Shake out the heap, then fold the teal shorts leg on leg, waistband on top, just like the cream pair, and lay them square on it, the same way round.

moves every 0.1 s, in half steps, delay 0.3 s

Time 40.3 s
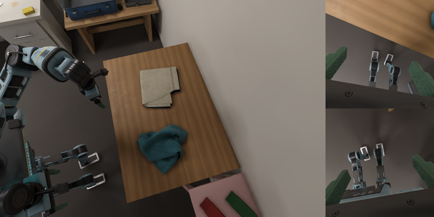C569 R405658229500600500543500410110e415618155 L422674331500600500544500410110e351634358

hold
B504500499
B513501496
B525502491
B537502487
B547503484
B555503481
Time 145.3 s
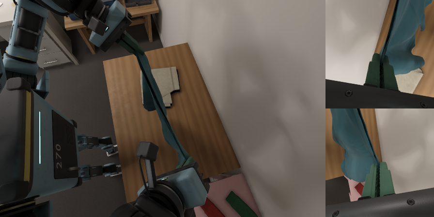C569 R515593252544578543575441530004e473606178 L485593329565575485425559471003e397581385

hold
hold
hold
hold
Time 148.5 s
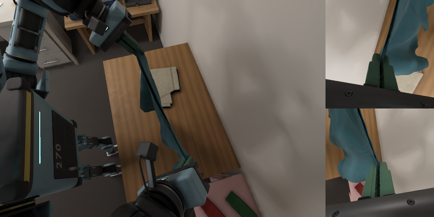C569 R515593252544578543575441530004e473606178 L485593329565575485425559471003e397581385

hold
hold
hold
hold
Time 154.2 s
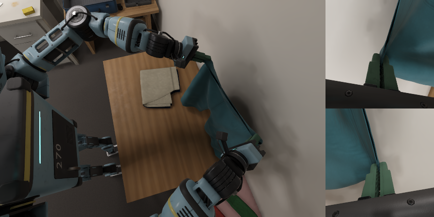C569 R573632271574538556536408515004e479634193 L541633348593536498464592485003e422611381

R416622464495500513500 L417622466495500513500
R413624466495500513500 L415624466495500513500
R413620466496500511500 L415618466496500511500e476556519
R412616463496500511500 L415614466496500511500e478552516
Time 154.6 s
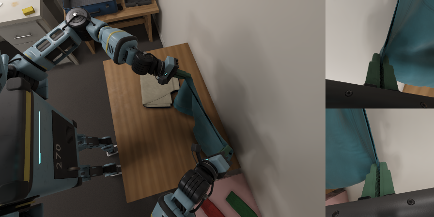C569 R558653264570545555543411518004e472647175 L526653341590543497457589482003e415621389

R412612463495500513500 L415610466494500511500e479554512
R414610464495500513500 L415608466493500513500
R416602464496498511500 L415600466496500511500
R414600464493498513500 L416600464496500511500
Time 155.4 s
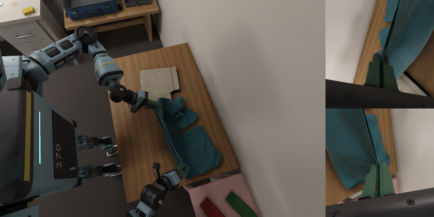C569 R518703248560562551559423524004e451663152 L486703325581558493442578476003e406647393

R414580464496500509500 L415580466496500509500
R414574464496500509500 L416574464496500509500
R414568464496500509500 L416568464496500509500
R414566464496500509500 L415566466496500511500e479548483
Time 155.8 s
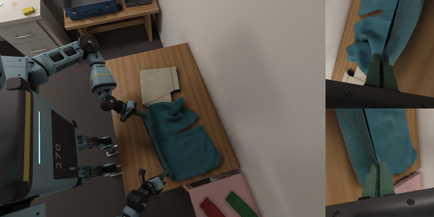C569 R499721240555567549564428526004e440666145 L467721317576564491436572473003e402659391

R413560466496500509500 L415560466496500511500e481544484
R413546466496500509500 L416546464496500509500e479540483
R425530468496500509500 L425532468496500507500e481534486
R459514483 L459514483
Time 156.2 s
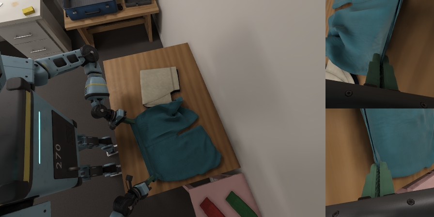C569 R480735232551572547569433528004e430666139 L448735309571569489431567471003e397670387

hold
R502500500 L500500500500502502500
hold
hold
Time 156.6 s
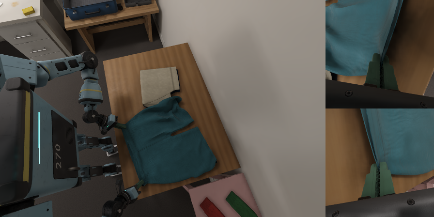C569 R472737229549574546571436529004e426665136 L440737306570571489430565471003e394675385

hold
hold
hold
R500500500500500500527 L502500500500498500527
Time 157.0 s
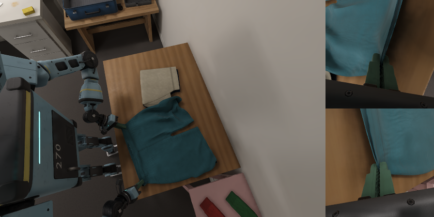C569 R472738229548574546571436529004e426665136 L440737306569571488429564471003e394674385

hold
hold
hold
hold
hold
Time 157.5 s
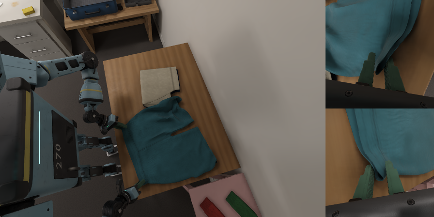C569 R472738229548574546571436529031e426665136 L440737306569571489429564471031e394675385

R498498500 L498498502
R491486492 L485486503
R483474482 L473476504
R476470477 L466472507
R477472481 L468474506
R488482489 L481484504
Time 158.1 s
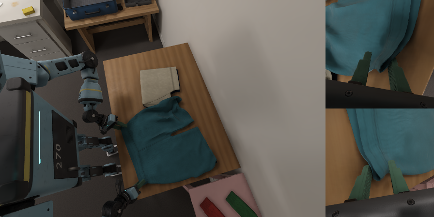C569 R470735227548574546571436529031e425661134 L437735306569571488429564470030e393674386

hold
hold
R500500500 L502500500
R500498500 L502498502
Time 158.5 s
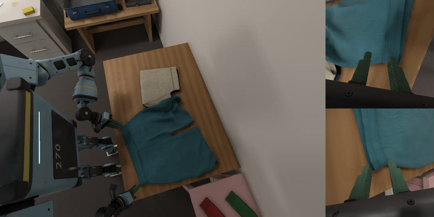C569 R467731224548574546571436529031e424656131 L433731307569571488429564471030e390673388

R502492500499506504500 L506490509496494501500
R506484501500514508504 L512480519491486502504
R509478504502522511500 L518472530489478502500
R511476504501526513504 L521468537487474503503
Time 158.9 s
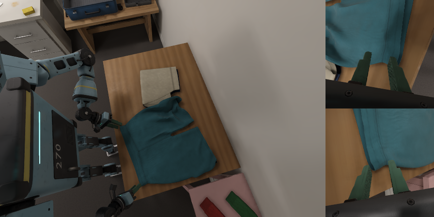C569 R467730224548575545572437528031e425656131 L433730308569571489430564468030e390673389

R511474506503528515500e516508510 L526466542485470503500e494474519
R511476508503530515503e518514514 L532466543485468503503
R508482510503530515500 L535472546485468503500
R504486511501530516500 L536476550483470505500
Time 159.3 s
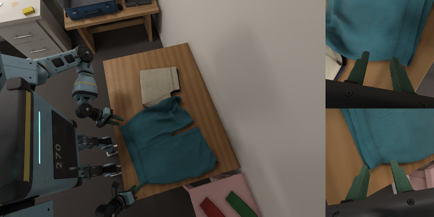C569 R469726225549578539581443515038e427658133 L437724314569572494435559453037e387668392

R500490520501530516500 L540478555483468503500
R495494532503532515504 L543480556485468503505
R487496544503532515500 L547484559485468505500
R480496555503530517500 L550484562485468505500e499468514
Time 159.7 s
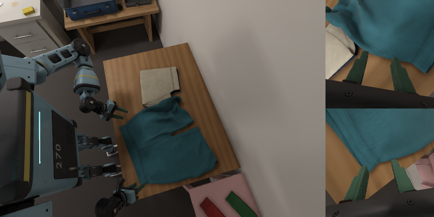C569 R470722227546584529588453495041e430664138 L445718325568573502448550431040e385663396

R476496565501530516500 L552486562485468503500e501470513
R473496570501530516504 L555488560485468503504e504478509
R470498574503530517500 L556490555483470505500
R468500573503532515500 L559488549483468503500
